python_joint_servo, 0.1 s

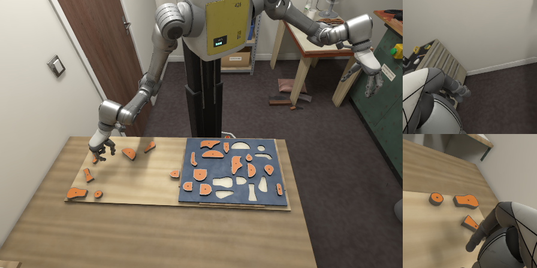R joints -25 15 42 119 5 -81 43, 171 -691 964, 0 1 -100, 18 -98 -1, 15, tips 15 28 134, 17 72 135, 7 47 81, -11 43 71. L joints 23 54 -17 129 40 -91 46, 582 340 1162, 0 0 -100, -100 0 0, 104, tips 9 10 133, 25 -112 135, 6 -113 135, -11 -113 131. Torso joints 915. Base. Camera 892 -568 1737, -58 30 -75, 51 86 -6
right.servo_j([-0.445, 0.266, 0.736, 2.074, 0.085, -1.420, 0.756])
right.gripper.move(0.015)
right.move_thumb(0.015, 0.028, 0.134)
right.move_index(0.017, 0.072, 0.135)
right.move_middle(0.007, 0.047, 0.081)
right.move_ring(-0.011, 0.043, 0.071)
left.servo_j([0.397, 0.940, -0.291, 2.244, 0.699, -1.588, 0.795])
left.gripper.move(0.104)
left.move_thumb(0.009, 0.010, 0.133)
left.move_index(0.025, -0.112, 0.135)
left.move_middle(0.006, -0.113, 0.135)
left.move_ring(-0.011, -0.113, 0.131)
torso.move(0.915)
base.move(0.000, 0.000, 0.000)

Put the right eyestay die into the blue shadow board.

right.servo_j([-0.460, 0.287, 0.813, 2.001, 0.096, -1.400, 0.779])
right.move_index(0.016, 0.072, 0.135)
right.move_ring(-0.011, 0.043, 0.072)
left.servo_j([0.397, 0.939, -0.292, 2.243, 0.698, -1.588, 0.794])
